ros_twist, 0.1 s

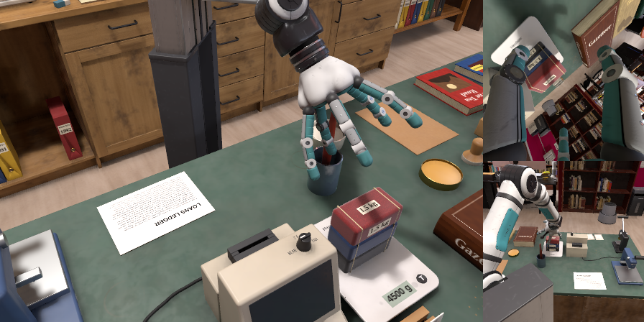R 435 -586 229, 61 -32 -72, 48 -58 66, 158, tips 0 -90 147, 86 -28 147, 53 73 147, -53 73 147, -85 -28 147. Camera 374 -1124 629, -19 73 -65, 97 24 -1

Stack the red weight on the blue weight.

twist: {linear: {x: -0.083, y: -0.057, z: 0.013}, angular: {x: -0.13, y: -0.17, z: 0.03}}
gripper: {position: 0.158}
thumb: {thumb_x: 0.000, thumb_y: 0.000, thumb_z: 0.000}
index: {index_x: 0.000, index_y: 0.000, index_z: 0.000}
middle: {middle_x: 0.000, middle_y: 0.000, middle_z: 0.000}
ring: {ring_x: 0.000, ring_y: 0.000, ring_z: 0.000}
little: {little_x: 0.000, little_y: 0.000, little_z: 0.000}
